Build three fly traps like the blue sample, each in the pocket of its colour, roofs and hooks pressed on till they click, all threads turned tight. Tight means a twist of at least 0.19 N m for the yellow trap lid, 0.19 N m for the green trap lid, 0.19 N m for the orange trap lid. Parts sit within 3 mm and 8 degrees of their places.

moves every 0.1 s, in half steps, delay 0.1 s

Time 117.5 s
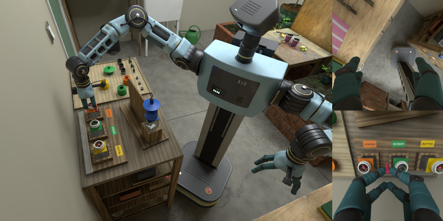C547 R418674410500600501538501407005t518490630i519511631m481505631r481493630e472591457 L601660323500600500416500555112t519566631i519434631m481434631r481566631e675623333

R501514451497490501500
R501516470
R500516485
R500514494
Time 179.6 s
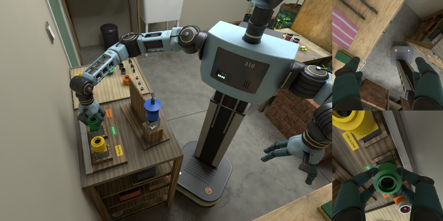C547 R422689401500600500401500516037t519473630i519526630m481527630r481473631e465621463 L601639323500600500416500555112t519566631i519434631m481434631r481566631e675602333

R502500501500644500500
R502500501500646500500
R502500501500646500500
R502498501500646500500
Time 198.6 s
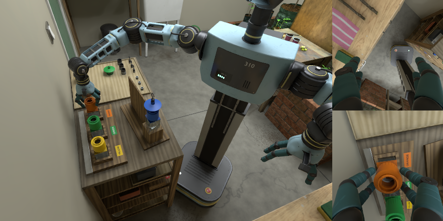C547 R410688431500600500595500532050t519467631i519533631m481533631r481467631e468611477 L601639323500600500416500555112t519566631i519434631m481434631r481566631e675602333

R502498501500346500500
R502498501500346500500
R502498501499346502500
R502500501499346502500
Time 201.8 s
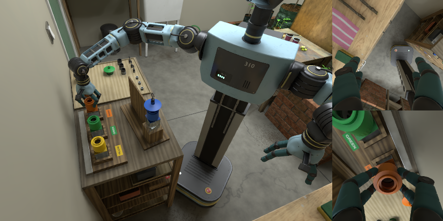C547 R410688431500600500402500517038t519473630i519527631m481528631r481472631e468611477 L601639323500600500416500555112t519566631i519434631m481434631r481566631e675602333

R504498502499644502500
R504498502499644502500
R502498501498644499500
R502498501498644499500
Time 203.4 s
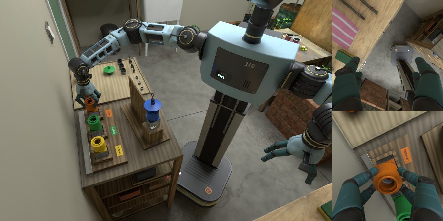C547 R410688431500600500599500487038t519473630i519527631m481528631r481472631e468612477 L601639323500600500416500555112t519566631i519434631m481434631r481566631e675602333

R504498502500644500500
R502498501500644500500
R502498501500642500500
R502498501500642500500
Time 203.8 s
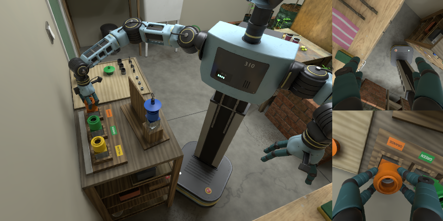C547 R410688431500600500562500421038t519473630i519527631m481528631r481472631e468611477 L601639323500600500416500555112t519566631i519434631m481434631r481566631e675602333

R504500502500640500500t500509498i500485496m500484495r500515496
R504500502500626500500t500503500i500495499m500494499r500505499
R504498502500604500500t500499500i500501500m500501500r500499500
R502498501500568500500t500497500i500503500m500503500r500497500
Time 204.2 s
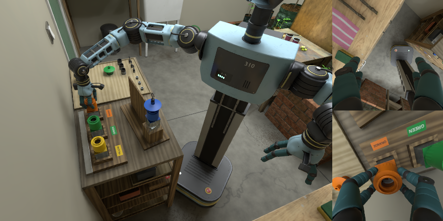C547 R410689431500600500494500400039t519473631i519528631m481529631r481471631e468611477 L601639323500600500416500555112t519566631i519434631m481434631r481566631e675602333

Rt500496500i500504500m500504500r500496500
hold
R502498501499506502500
Rt500499500i500502500
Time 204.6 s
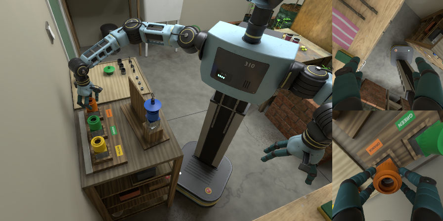C547 R410689431500600500472500404047t519469631i519532631m481532631r481468631e468611477 L601639323500600500416500555112t519566631i519434631m481434631r481566631e675602333

Rt499498500m500501500
hold
R502498501500492500500
R502498501500454500500
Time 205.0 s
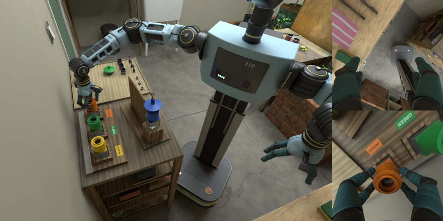C547 R410689431500600500472500404050t519467631i519533631m481533631r481467631e468611477 L601639323500600500416500555112t519566631i519434631m481434631r481566631e675602333

R502498501500410500500
R504498502500376500500
R504496502500358500500
R502496501500352500500
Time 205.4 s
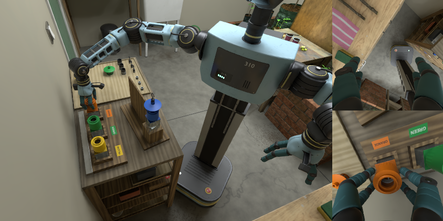C547 R410689431500600500517500401050t518467631i519533631m481533631r481467631e468611477 L601639323500600500416500555112t519566631i519434631m481434631r481566631e675602333

R502498501500350500500
R502500501500348500500
R504500502502348501500
R504498502502348501500
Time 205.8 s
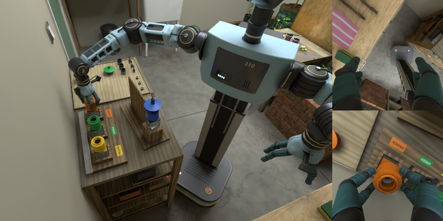C547 R410689431500600500583500445050t518467631i519533631m481533631r481467631e468611477 L601639323500600500416500555112t519566631i519434631m481434631r481566631e675602333

R502498501499348502500
R502498501500348500500
R502498501500348500500
R502498501500348500500
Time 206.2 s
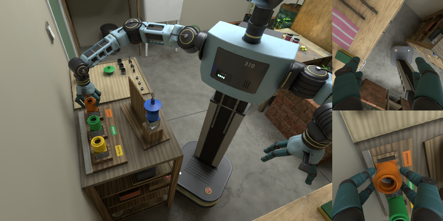C547 R410689431500600500597500523050t518467631i519533631m481533631r481467631e468611477 L601639323500600500416500555112t519566631i519434631m481434631r481566631e675602333

R502498501499348502500
R504498502499350502500
R504498502499350502500
R504498502500350500500
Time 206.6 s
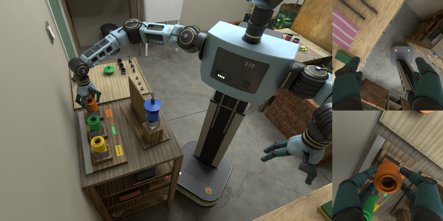C547 R410689431500600500550500587050t518467631i519533631m481533631r481467631e468611477 L601639323500600500416500555112t519566631i519434631m481434631r481566631e675602333

R502498501500348500500
R502498501500348500500
R502498501499348502500
R502498501499348502500
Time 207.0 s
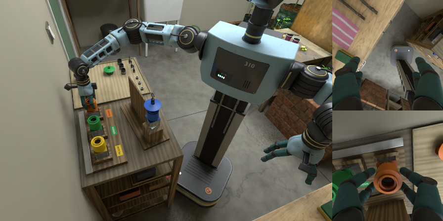C547 R410688431500600500471500596050t518467631i519533631m481533631r481467631e468611477 L601639323500600500416500555112t519566631i519434631m481434631r481566631e675602333

R502498501499348502500
R502498501502348501500
R502498501502352501500
R502498501500370500500
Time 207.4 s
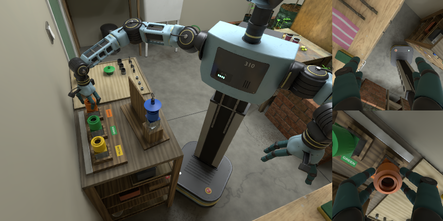C547 R410688431500600500410500544050t518467631i519533631m481533631r481467631e468611477 L601639323500600500416500555112t519566631i519434631m481434631r481566631e675602333

R504498502500394500500t500505500i500495500m500495500r500505500
R504498502500428500500
R504498502500456500500t500505500m500495500
R502498501t500505500i500492499m500492499r500508499
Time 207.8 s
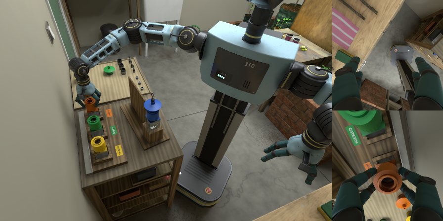C547 R410688431500600500401500490043t518470631i519530631m481530631r481470631e468611477 L601639323500600500416500555112t519566631i519434631m481434631r481566631e675602333

Rt500517495i500473491m500473491r500527491
Rt500528489i500458480m500458480r500541480
Rm500459480r500541480
Rt500522492i500465485m500465485r500535485
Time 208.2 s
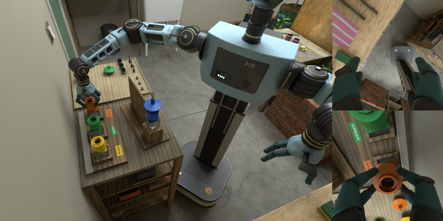C547 R410689431500600500401500484037t519474630i519527630m481527631r481473630e468611477 L601639323500600500416500555112t519566631i519434631m481434631r481566631e675602333

Rt499518494i500469488m500469488r500530488
R504498502500506500500t499515496i500474491m500473491r500526491
R502498501500544500500t499514496i500475492m500475492r500524492
R502498501500590500500t500513497i500477493m500476493r500523493
R502500501500626500500t500512497m500477493r500522493
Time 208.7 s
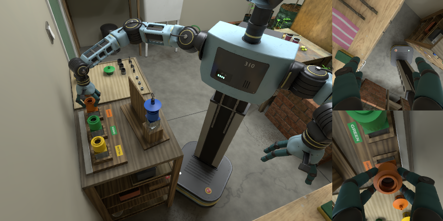C547 R410689431500600500401500489038t519474630i519527630m481528631r481473630e468612477 L601639323500600500416500555112t519566631i519434631m481434631r481566631e675602333

R504500502500644500500i500478493m500478493
R504500502500650500500r500521493
R504500502499652502500t499512497i500479494m500479493r500521494
R502500501499652502500
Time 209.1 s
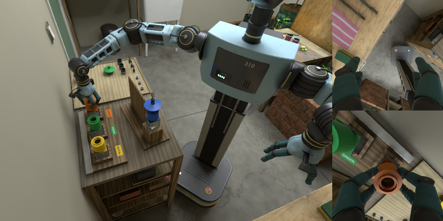C547 R410689431500600500418500557038t519473630i519528631m481528631r481473630e468612477 L601639323500600500416500555112t519566631i519434631m481434631r481566631e675602333

R502500501500652500500
R502500501498652499500
R502500501498652499500
R502500501500654500500
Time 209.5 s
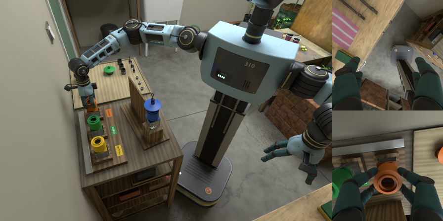C547 R410689431500600500485500599038t519473630i519527631m481528631r481473631e468612477 L601639323500600500416500555112t519566631i519434631m481434631r481566631e675602333

R502500501500654500500
R502500501500654500500
R504500502500652500500
R504500502500652500500
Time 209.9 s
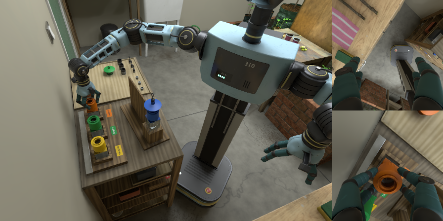C547 R410689431500600500563500578038t519473630i519527631m481528631r481473631e468612477 L601639323500600500416500555112t519566631i519434631m481434631r481566631e675602333

R502500501500652500500
R502500501500654500500
R502500501500648500500
R502500501500624500500
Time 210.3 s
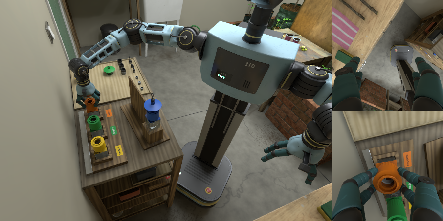C547 R410689431500600500600500507038t519473630i519527631m481528631r481473631e468612477 L601639323500600500416500555112t519566631i519434631m481434631r481566631e675602333

R502500501500596500500
R502498501500574500500
R502498501500562500500
R502498501500558500500
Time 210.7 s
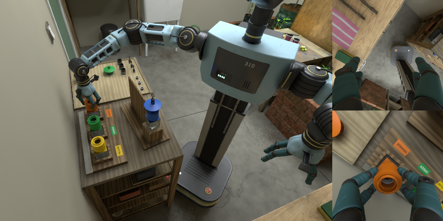C547 R410689431500600500586500450038t519473630i519527631m481528631r481473631e468612477 L601639323500600500416500555112t519566631i519434631m481434631r481566631e675602333

R502500501500556500500
R502500501499554502500
R502500501499554502500
R502498501500556500500i501478493m501478493r501521493
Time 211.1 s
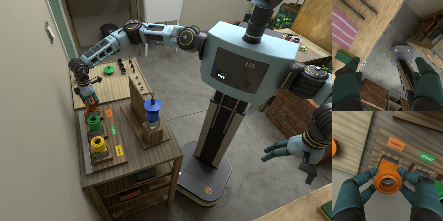C547 R410689431500600500567500426038t519473630i519527631m481528631r481473631e468612477 L601639323500600500416500555112t519566631i519434631m481434631r481566631e675602333

R502498501500554500500
R502498501500546500500
R502498501500494500500
hold
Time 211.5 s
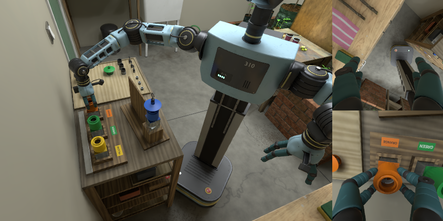C547 R410689431500600500545500410038t518473630i519527630m481528631r481473630e468612477 L601639323500600500416500555112t519566631i519434631m481434631r481566631e675602333

hold
Ri501478493m501478493r501522493
hold
Rt500510498i501483496m501483496r501517496
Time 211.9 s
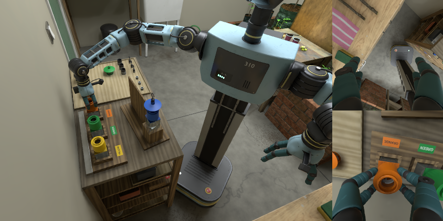C547 R410689431500600500552500414038t519473630i519527630m481527631r481473630e468612477 L601639323500600500416500555112t519566631i519434631m481434631r481566631e675602333

Rt500503499i500494499m500494499r500506499
Rt500499500i500501500m500501500r500499500
Rt500497500i500503500m500503500r500497500
Rt500495500i500505500m500505500r500495500
Rt500494500i500506500m500506500r500494500
Rm500506500
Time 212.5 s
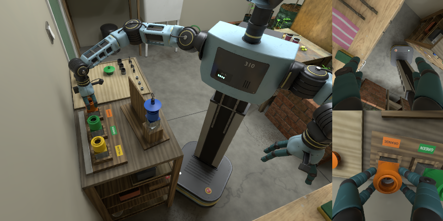C547 R410689431500600500552500415046t519469630i519531631m481531631r481469631e468612477 L601639323500600500416500555112t519566631i519434631m481434631r481566631e675602333

Rm500503500
R504494502i500501500r500499500
R504470502
R503444503
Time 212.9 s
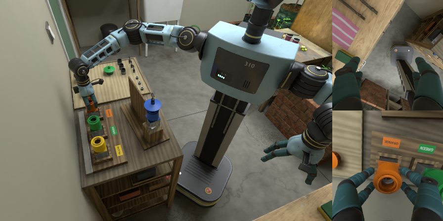C547 R410689431500600500552500415053t519465630i519535631m481535631r481465631e468612477 L601639323500600500416500555112t519566631i519434631m481434631r481566631e675602333

R504430510
R508432523t499506500i500494500m500494500r500506500
R514450555t499512500i500488500m500488500r500512500
R522472587t500512500m500488500r500512500
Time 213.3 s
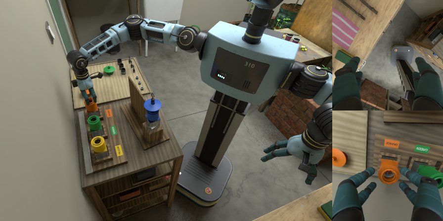C547 R411679433500600500552500415048t519468630i519532631m481533631r481468631e469608480 L601639323500600500416500555112t519566631i519434631m481434631r481566631e675602333

R529494618t500503500i500495499m500494499r500505499
R533508635500502500500t500512497i500479494m500479494r500521494
R535518645t500504500i500493499m500493499r500507499
R534526648t500515495i500478492m500478492r500522492
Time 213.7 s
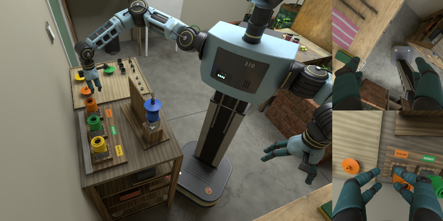C547 R415678451500600500552500415020t518481629i519517629m481517629r481483629e474595487 L601639323500600500416500555112t519566631i519434631m481434631r481566631e675602333

R534530648500502500500t500496502i500507503m500507503r500493503e538458533
R534532648t500495502e536472532
R537534647500504500500
R537534647
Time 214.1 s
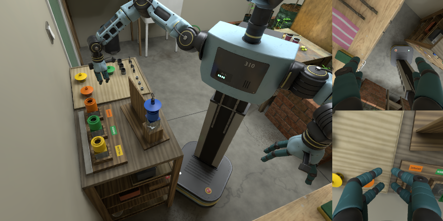C547 R420683473499600499551500414021t518480630i519517630m481517630r481483630e480586493 L601639323500600500416500555112t519566631i519434631m481434631r481566631e675602333

R537534647
R535534646
R535534646503502499500
R535536646
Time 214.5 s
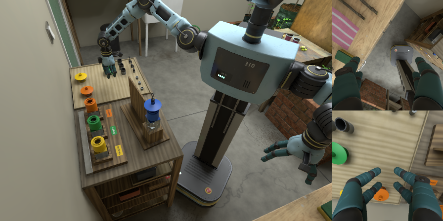C547 R425689496500600499550499413026t518479631i519521631m481521631r481479631e485585497 L601639323500600500416500555112t519566631i519434631m481434631r481566631e674602333

R535538646502502501500e513538525
R535538645502502501500e512546524
R533540639e509556521
R532540628
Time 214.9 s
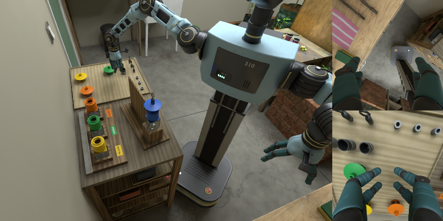C547 R430695519500600499549499413026t518479631i519521631m481521631r481479631e487591501 L601639323500600500416500555112t519566631i519434631m481434631r481566631e674602333

R526536604
R520530577
R512526550
R507522531502502501500
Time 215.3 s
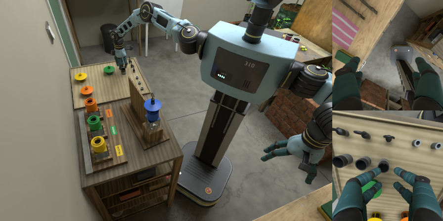C547 R434701535500600499549499413026t518479631i519521631m481521631r481479631e487600503 L601639323500600500416500555112t519566631i519434631m481434631r481566631e675602333

R504518517
R503516508
R501510503502500501500
hold
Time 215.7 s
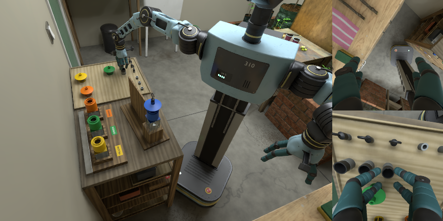C547 R435704538500600499548500412026t518479631i519521631m481521631r481479631e486605502 L601639323500600500416500555112t519566631i519434631m481434631r481566631e674602333

hold
hold
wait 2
R503514499e522530515
R505532498t500502500i500498500m500497500r500503500e538560529
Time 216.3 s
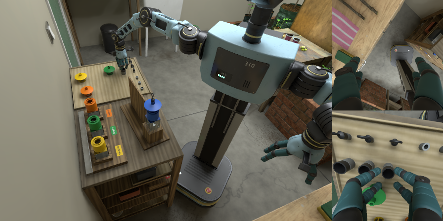C547 R435705538500600500548500412026t518479631i519521631m481521631r481479631e486605502 L601639323500600500416500555112t519566631i519434631m481434631r481566631e674602333

R507538499t500505500i500495500m500495500r500505500e539568527
R506532500500502500500m500495500r500505500e527554513
R506518500t500505500i500495500m500495500r500505500
Rt500505500i500495500m500495500r500505500
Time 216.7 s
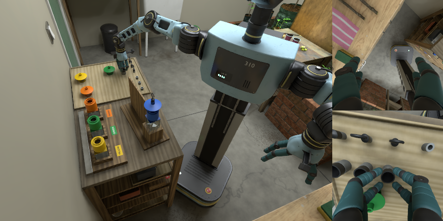C547 R435709538499600500548500412019t518483631i519518631m481517631r481483631e491613505 L601639323500600500416500555112t519566631i519434631m481434631r481566631e674602333

R503502499t500505500i500495500m500495500r500505500
Rt500505500i500495500m500495500r500505500
Rt500501500i500497499m500497499r500503499
Rt500506497i500489495m500489495r500512495
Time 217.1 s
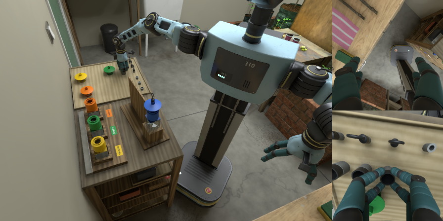C547 R435710537500600500548500412010t519488631i519514632m481513632r481487632e492615505 L601639323500600500416500555112t519566631i519434631m481434631r481566631e674602333

Rt500511494i500481490m500481490r500520490
Rt500514493i500478489m500478488r500522488
Rm500481490r500520490
hold
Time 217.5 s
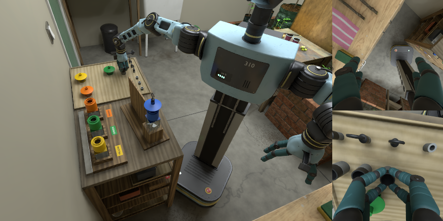C547 R435711537500600500548500412003t519490629i519510630m481509629r481491630e492615505 L601639323500600500416500555112t519566631i519434631m481434631r481566631e674602333

hold
R502474501
R502452496
R500438470500498500500
R496436438
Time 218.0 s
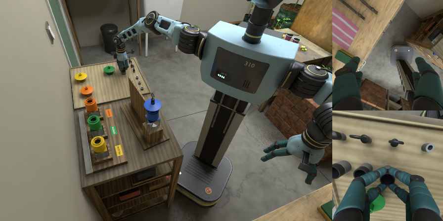C547 R435708537500600500548500412003t519491629i519510629m481509629r481491630e493612506 L601639323500600500416500555112t519566631i519434631m481434631r481566631e674602333

R492440399
R490444372500496500500e512424503
R491450355
R491456349498494499500
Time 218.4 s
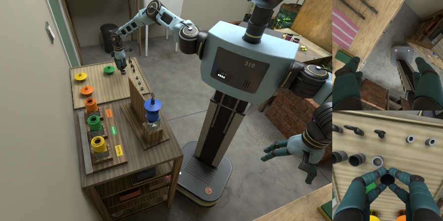C547 R434699525500600501549501413003t519491629i519510629m481509629r481491630e494600508 L601639323500600500416500555112t519566631i519434631m481434631r481566631e674602333

R492462345
R493464344498496499500
R493466344498496499500e482476482
R495468344498494499500e479490483
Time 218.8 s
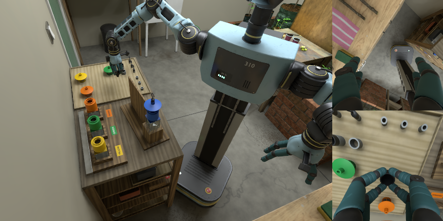C547 R432692502500600501551501414003t519491629i519510629m481509629r481491630e493591506 L601639323500600500416500555112t519566631i519434631m481434631r481566631e674602333

R497468345
R499466346497494501500
R501466347
R501466347497494501500
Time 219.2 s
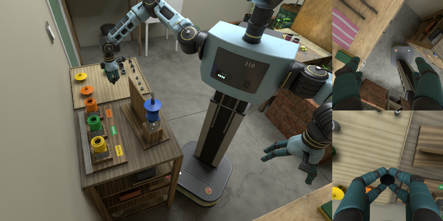C547 R431687478500600501553501415003t519491629i519510629m481509629r481491630e490590503 L601639323500600500416500555112t519566631i519434631m481434631r481566631e674602333

R501468347
R502468347498494499500
R504468348
R504466348498494499500
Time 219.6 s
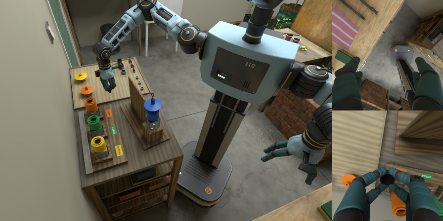C547 R430682454500600500555500417003t519491629i519510629m481509629r481491630e483592497 L601639323500600500416500555112t519566631i519434631m481434631r481566631e674602333

R506466349i501482491m501482491r501519490
R509466348500494500500
R509466348
R510468346499494502500
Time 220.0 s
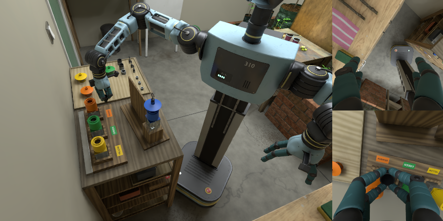C547 R431677430500600500558500418003t519491629i519510630m481509629r481491630e474600489 L601639323500600500416500555112t519566631i519434631m481434631r481566631e675602333

R509468348i501482491m501482491r501519490
R512468349497496501500i501482491m501482491r501519490e458554387
R513468347497496501500t498511495i501482491m501482491r501519490e466546378
R515472348499496502500i501482491m501482491r501519490e474534370
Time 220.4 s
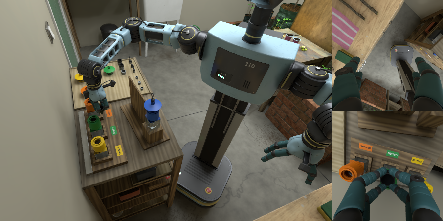C547 R431673406500600500560500420003t519491629i519510630m481509629r481491630e466610474 L601639322500600500416500555112t519566631i519434631m481434631r481566631e675602333

R515480353499496502500i501482491m501482491r501519490e482530365
R515488363499496502500i501482491m501482491r501519490
R514498389i501482491m501482491r501519490
R512508418i501482491m501482491r501519490
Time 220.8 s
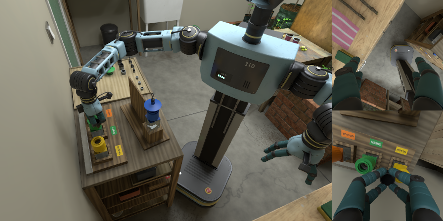C547 R433669383501600500561500421003t519491629i519510629m481509630r481491630e463615453 L601639322500600500416500555112t519566631i519434631m481434631r481566631e675602333

R508518449499498502500i501482491m501482491r501519490
R505522472i501482491m501482491r501519490
R503522486i501482491m501482491r501519490
R502520494i501482491m502482491r501519490
